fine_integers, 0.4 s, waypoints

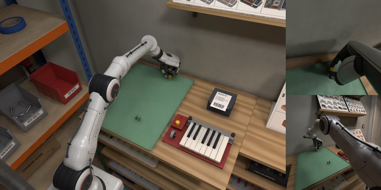R 868 -40 910, -1 2 -100, 67 -74 -2, 2, tips 19 50 176, 24 85 178, 8 62 94, -14 58 84, -30 58 75. Base. Camera -86 -450 1801, 58 38 -71, 47 -88 -9
86784,-3998,90979,-29141,-11223,31,175,1936,5044,17583,2448,8537,17788,844,6161,9414,-1385,5798,8373,-3043,5803,7538,0,0,0

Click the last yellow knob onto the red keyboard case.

85110,-5096,96584,-29142,-11224,20,0,2414,6759,16991,2654,6721,17179,903,6213,9002,-1448,5961,8011,-3045,5918,7242,7,-12,-4
